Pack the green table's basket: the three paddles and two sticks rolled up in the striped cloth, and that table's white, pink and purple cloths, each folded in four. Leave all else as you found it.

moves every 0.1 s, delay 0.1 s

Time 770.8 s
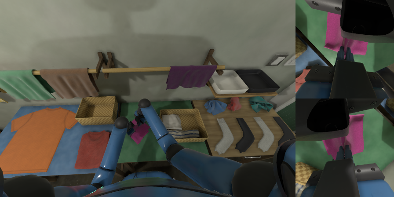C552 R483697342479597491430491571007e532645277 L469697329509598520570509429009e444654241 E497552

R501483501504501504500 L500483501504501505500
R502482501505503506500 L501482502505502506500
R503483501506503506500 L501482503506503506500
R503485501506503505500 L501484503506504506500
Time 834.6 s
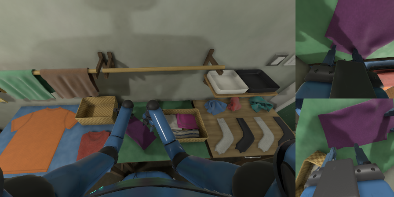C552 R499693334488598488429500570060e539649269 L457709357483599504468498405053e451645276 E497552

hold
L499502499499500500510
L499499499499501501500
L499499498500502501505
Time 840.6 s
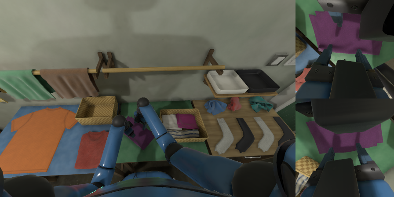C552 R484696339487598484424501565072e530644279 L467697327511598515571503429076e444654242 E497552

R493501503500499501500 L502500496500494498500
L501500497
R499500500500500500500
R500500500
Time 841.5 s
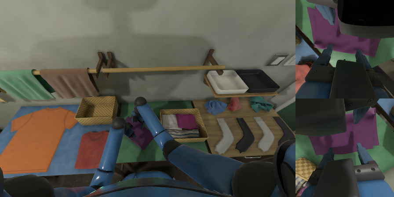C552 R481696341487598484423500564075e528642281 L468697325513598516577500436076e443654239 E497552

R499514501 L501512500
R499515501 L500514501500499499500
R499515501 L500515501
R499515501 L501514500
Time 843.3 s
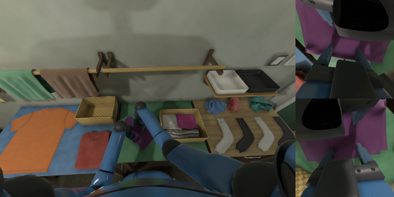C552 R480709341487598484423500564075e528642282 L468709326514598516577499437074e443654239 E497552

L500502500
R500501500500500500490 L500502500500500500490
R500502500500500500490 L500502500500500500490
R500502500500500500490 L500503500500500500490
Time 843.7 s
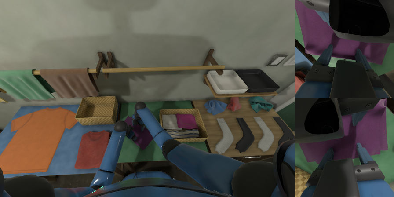C552 R480709341487598484423500564075e528641283 L469709326514598516577500437074e443654239 E497552

hold
hold
hold
R499503500499500500492 L500502500499500500493
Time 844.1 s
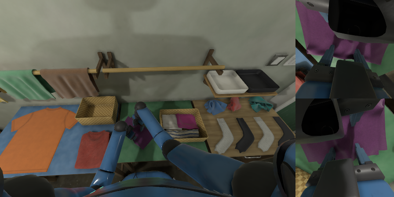C552 R480709342487598484423500564065e528641283 L469709326514598516577500437065e443654239 E497552

hold
L499503500
hold
R500502500500500500500 L500503500
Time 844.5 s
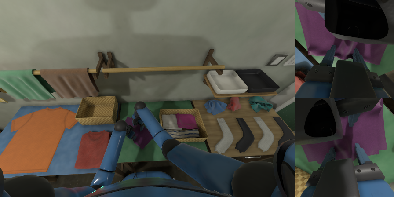C552 R480709342487598484423500564065e527641283 L469709327513598516577500437058e443654239 E497552

hold
R500503499500500500492 L500503500500500500491
hold
hold
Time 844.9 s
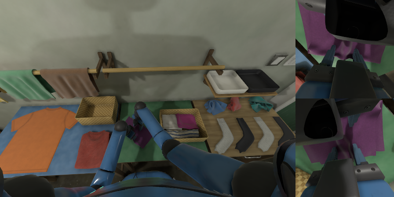C552 R480709342487598485423500564049e527641283 L469709327513598516577500437058e443654239 E497552

L499503500
hold
hold
R500503500499500500492 L500503500500500500493
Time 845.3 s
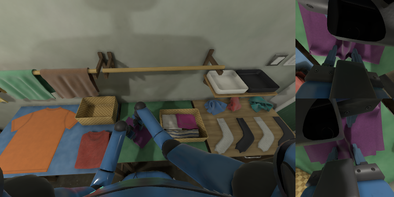C552 R479709342487598485423500564049e527641283 L469709327513598516577500437049e443654239 E497552

hold
hold
hold
hold
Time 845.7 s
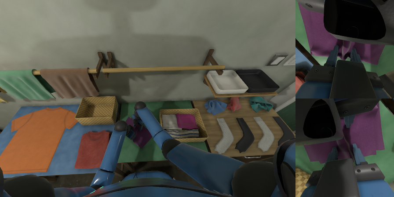C552 R479709342487598484423500564047e527641283 L469709327513598517577500437042e443654239 E497552

hold
R500503499500500500491 L499503500499500500490
L499503500499500500490
L499503500500500500490
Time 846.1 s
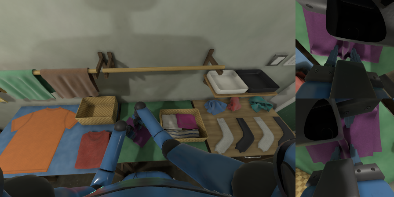C552 R479709342487598485423500564033e527641283 L469709327513598516577500437042e443654240 E497552

hold
L500504499500500500503
R500504500
R500504500499500500493 L499504499499500500493
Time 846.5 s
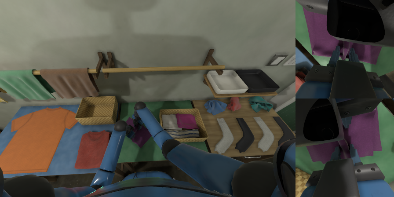C552 R479709342487598485423500564033e527641283 L468709327513598517577500437032e443654240 E497552

hold
R500503500499500500493
hold
R500504499500500500500
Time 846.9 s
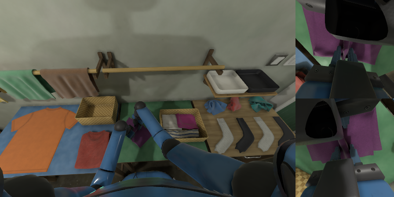C552 R479709342487598484423500564032e527641284 L468709327513598516577500437026e443654240 E497552

R501504499 L500503499
R501504499500500500490 L500503499500500500491
R501504499499500500490
L499504500
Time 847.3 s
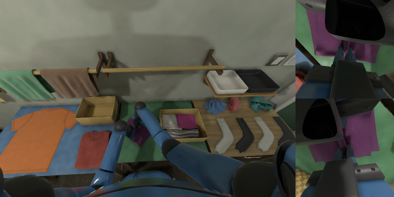C552 R479709342486598485423499564016e527641283 L468709327513598517577500437017e443654240 E497552

R500503499
R500503500500500500493 L499504500499500500492
L499503500
R500504500
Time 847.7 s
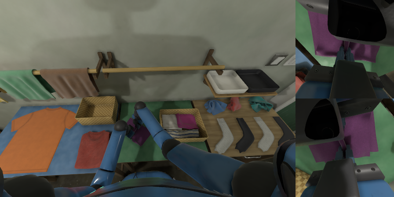C552 R479709342486598484423499564011e527641283 L468709327513598516577500437010e443654240 E497552

hold
R501504499499500500494 L500504499500500500495
L499504499500500500495
R500504500
hold
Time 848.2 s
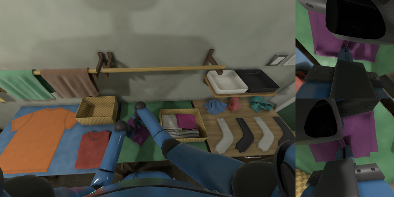C552 R479709342486598484423499564010e527641283 L468709327514598517577500437004e443654240 E497552

hold
L499503500499500500509
hold
hold
hold
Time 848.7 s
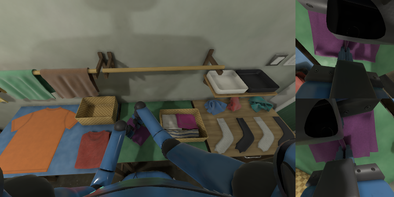C552 R479709342486598484423500564010e527641284 L468709327514598516577500437004e443654240 E497552

hold
hold
hold
R501503500500500500506 L499503499500500500506
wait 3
R500503499500500499506
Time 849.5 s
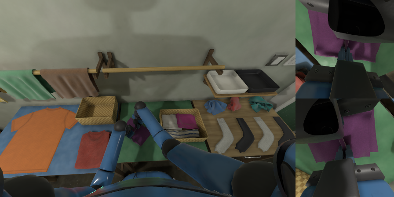C552 R479709342486598484423499564011e527641283 L468709327514598517577500436004e443654239 E497552

hold
hold
R501502500 L500502499
R501501500 L500501499
R500500500 L499500500
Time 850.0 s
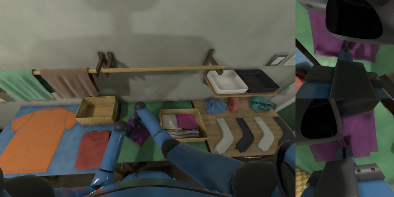C552 R479709342487598485423500564011e527641283 L468709327514598517577500437004e443654239 E497552

R500497499 L499497500
R501491499501499501500 L500491499500500502500
R501484499502499503500 L500485499501499503500
R501478500502499504500 L499479500503499504500
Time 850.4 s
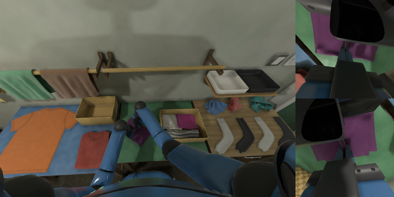C552 R479706341486598485422498563011e528642282 L468706327512598517577501437004e443654239 E497552

R501476500503499504500 L499475500503499504500
R501476500503499504500 L499475500503499504500
R501478500503500504500 L499478501504500505500
R501480501504501505500 L500480501504501506500
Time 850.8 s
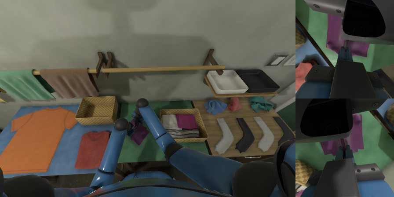C552 R480696342480597490422490562011e530644279 L468695327506597522578509438004e443654239 E497552

R502481501504503506500 L500481501504502506500
R502482500504504507500 L500482502505503506500
R502484501505504506500 L500484503505504507500
R503487502505504505500 L500487503505505506500
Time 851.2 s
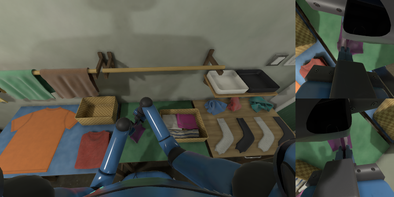C552 R480687342470596498426479564011e534646274 L468687328498596529574521436004e443654238 E497552

R503489503505505504500 L500489505505506504500
R504492503505507503500 L501492506505507503500
R505494505506508503500 L502494509505508503500
R507495506506509503500 L503495511505509504500
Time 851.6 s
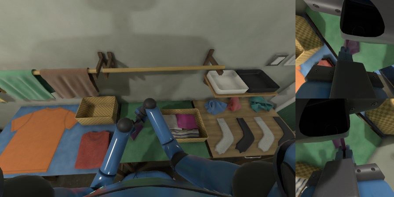C552 R482683343465593508434469569011e537648270 L468683330495593537566531431004e443654238 E497552

R509494508506510503500 L504494513506511504500
R509495509506511503500 L505494514506512503500
R509496509506512503500 L505495515506511503500
R509496509505512504500 L505496516505511504500
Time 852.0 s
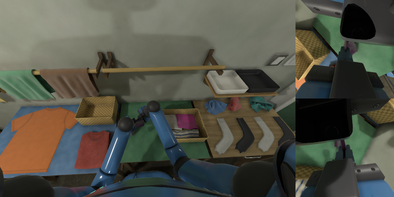C552 R486680347464590523447460575011e540650265 L470680336497589545552540424004e443654239 E497552

R509497509505510505500 L505497515505510504500
R509497509505509504500 L505497514505509504500
R507497507504508504500 L505497512504508503500
R506498505503507503500 L503497509503506503500
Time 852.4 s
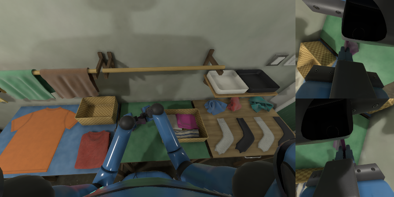C552 R490679351462586535462451579011e543652261 L473679343499585552537549421004e444654241 E497552

R504499503502504502500 L501498505502504502500
L501499502
L500500500
hold
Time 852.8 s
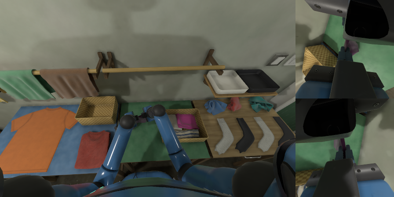C552 R491679352462584539468448579011e544652259 L473678345500584554532551420004e445654243 E497552

hold
hold
hold
hold
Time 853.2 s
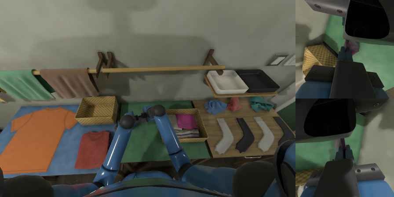C552 R491679352462584539467448579011e544652259 L473678345500584554532551420004e445654243 E497552

hold
hold
hold
hold
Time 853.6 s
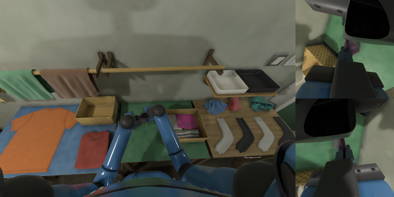C552 R491679352462584539467448579011e544652259 L473678345500584554532551420004e445654243 E497552

hold
hold
hold
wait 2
R503499505501502500500 L502499505502502500500
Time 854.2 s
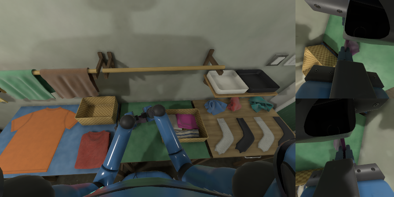C552 R491679352462584539467448579011e544652259 L473678345500584554532551420004e445654243 E497552

R506498510502504500500 L505499512503504501500
R507498513504505500500 L507498516504505501500
R508498515505506501500 L508498518505505501500
R510498517505506501500 L508497520505506501500
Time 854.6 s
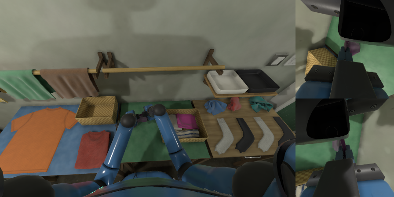C552 R493678355464582544471446579011e544652259 L475678349502582557528554421004e446653245 E497552

R510497518505507501500 L509497522506507501500
R510497518506507501500 L509497523506507501500
R511497519506507502500 L510497523506507501500
R512497519506507502500 L511496523506507501500
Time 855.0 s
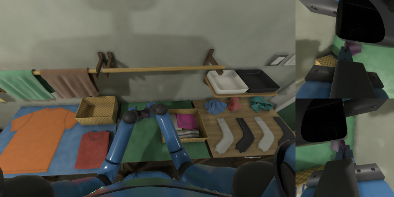C552 R497677363467578553480439577011e544652260 L479677359507577563519561423004e447653250 E497552

R512497518506507502500 L512497522506507502500
R512497517506506502500 L512498520506506502500
R513498516505505501500 L513498518506505501500
R514499514504504501500 L513498516505504501500
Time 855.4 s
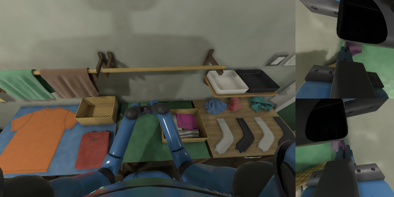C552 R503676371471572563490432573011e545652260 L484676369512571569510568428004e450652255 E497552

R514499512504503501500 L513498514504504501500
R515499510503503501500 L513499511503503500500
R515499508503502500500 L514499509503502500500
R516499508503502500500 L516499509
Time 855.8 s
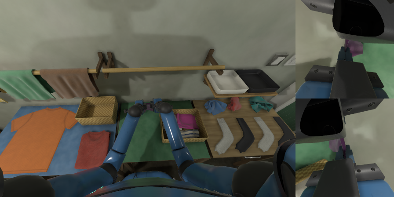C552 R509676377473568568495428569011e546652261 L490676375515567573506573432004e452651260 E497552

R517500507502502500500 L517500509502501500500
R518500508502501500500 L518500509503501500500
R519500508502501500500 L519500508502501500500
R520499507502501500500 L519499508502502500500
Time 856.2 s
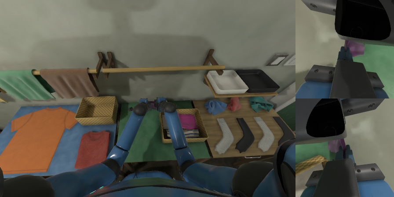C552 R517676380475565571496426567011e547652261 L498676379516564575504575434004e455649264 E497552

R520499507502501500500 L519499507502502500500
R519500506502501500500 L519499506502501500500
R520500505 L520499506
R521500504501501500500 L521500505501500500500
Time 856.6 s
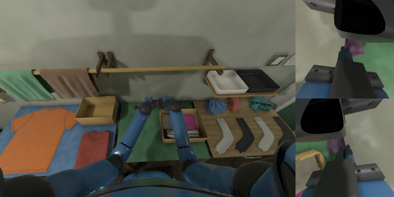C552 R526676384476563574497424564011e549652262 L507676383518562576503577436004e459647268 E497552

R521499504501501500500 L521500504501501500500
R520499503501501500500 L520499503
R520499503 L519499502
R521500502 L521499501
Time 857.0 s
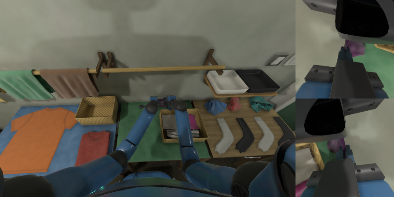C552 R535676385477562575498423563011e550652262 L516676384518561577502578437004e463645272 E497552

R522500501 L522500501
R524500501 L524500501
R525500501 L525500500
R524500501 L524499500
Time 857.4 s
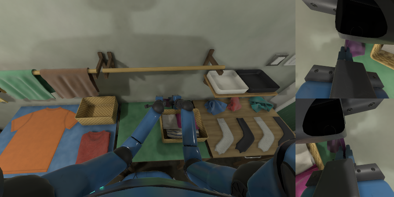C552 R545676386477562575498423563011e552651263 L526676385518561577502578437004e469642275 E497552

R521500500 L521499501
R515499500 L515499501
R509499500 L509499500
R505501497 L505502496
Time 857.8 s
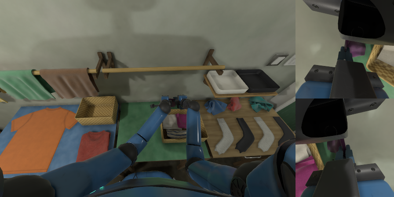C552 R553676386477562575498423563011e554651264 L535676385518561577502578437004e474639278 E497552

R502503492 L502504492
R500505488499500500500 L500505487499500500500
R500506485498500500500 L500505484
R501506483497500500500 L501505483498500500500
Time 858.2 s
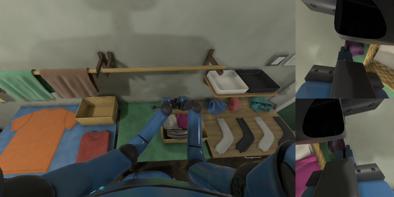C552 R555677383477563575498423564011e554652261 L537677382518562576502577437004e474640276 E497552

R501505482496500500500 L501505482496500500500
R501505480495500499500 L501506481494500500500
R501505479493500499500 L501505480493500500500
R501504480493500500500 L500505479493500500500
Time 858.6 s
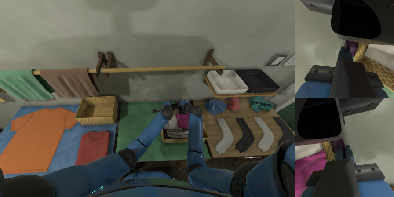C552 R556680375477567571498427568011e553653256 L537680374518566573502574432004e473642272 E497552

R501504481493500500500 L501504481493500500500
R501504484494500500500 L501503484494500500500
R501502488495500500500 L500502488496500500500
R500501494 L500502494497500500500
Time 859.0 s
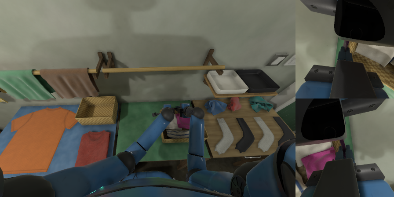C552 R556682367477574564498434575011e553653253 L537681366518573566502566425004e472644269 E497552

L500500498
R500500500
hold
hold
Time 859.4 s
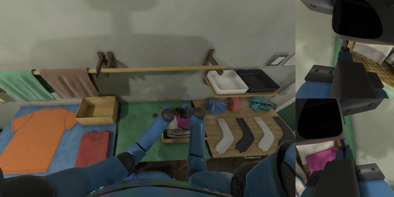C552 R556682365477575562498436577011e553653252 L537682364518575564502564424004e472644269 E497552

hold
R500500499 L500500500
R500502496498500500500 L501502497499500500500
R501505493497499499500 L501504493497500499500
R502506490496499499500 L501506490495500499500
R502507489495500500500 L502507489495500500500
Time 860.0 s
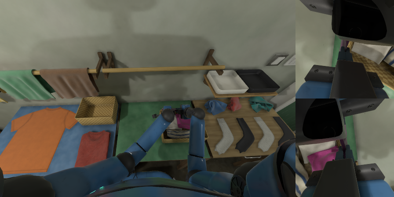C552 R556683363477577560497438578011e553653251 L537683362519576562503563422004e471644268 E497552

R502508488494500500500 L503508488494500500500
R503508488494500500500 L502509488494500500500
R503508488495500499500 L502508489494500500500
R502507489495500499500 L502507489494500499500
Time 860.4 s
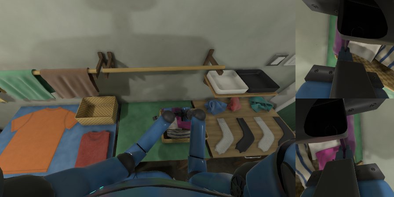C552 R557687358477581553497445583011e553653250 L538687358519581556503556417004e472644268 E497552

R501506489495500500500 L501506490495500499500
R501506490495500500500 L500506490495500500500
R501506490495499500500 L501506490496500500500
R501506491496499500500 L501506491496500500500
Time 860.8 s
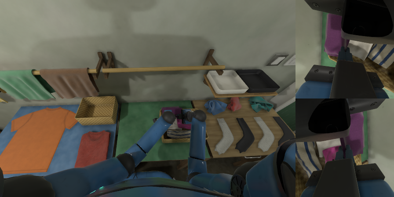C552 R558690353478585547497451587011e552653249 L539690353519585549503549413004e472644268 E497552

R501505492497500500500 L500505492496500500500
R500503494497500499500 L500503494497500500500
R500501497 L500502497
hold
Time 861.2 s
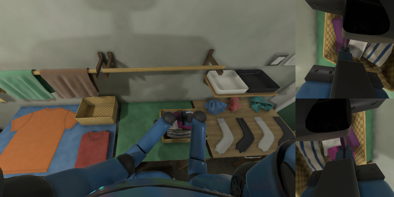C552 R558692350478588542496456590011e552654249 L539692349519588544503544410004e471644267 E497552

R500500500
hold
hold
R500502498 L500501498499500500500
R500504496499501501500 L500504496
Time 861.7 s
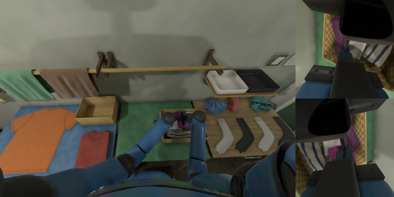C552 R558692350478588542496456590011e552654249 L539692349519588544503544410004e471644267 E497552

R500506495498501501500 L500506495498500500500
R500506494497500500500 L500506494497500500500
R500507494497500500500 L500506494497500500500
R500507495497501500500 L500507494497500500500
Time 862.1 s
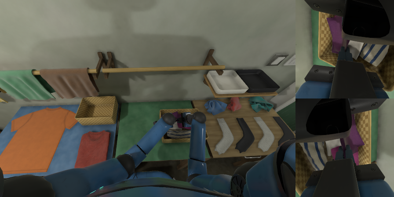C552 R558695347477589539497459591011e552654248 L539695347519589541503541409004e471645267 E497552

R500507494 L500507494
R500508494498500500500 L500507494498500499500
R501507495497500500500 L500507494497500499500
R501505496 L500506496
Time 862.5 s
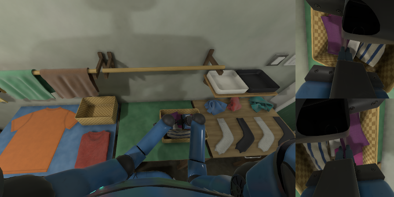C552 R558699345478591536498463593011e552654247 L539698344520591537504537407004e471645266 E497552

R500503497 L500504498499500500500
hold
R500500500
hold
L500499500
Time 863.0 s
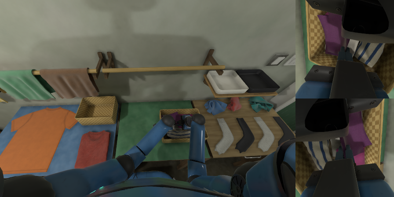C552 R558700344478591535498464593011e552654246 L539700344520591536504536407004e471645266 E497552

hold
R500499499499499499500 L500499499
R500499497 L500499497499500501500
R500499496498500500500 L500499496498501501500
R500499495498500500500 L501499496498501500500
R500499496498500499500 L501499496498500500500
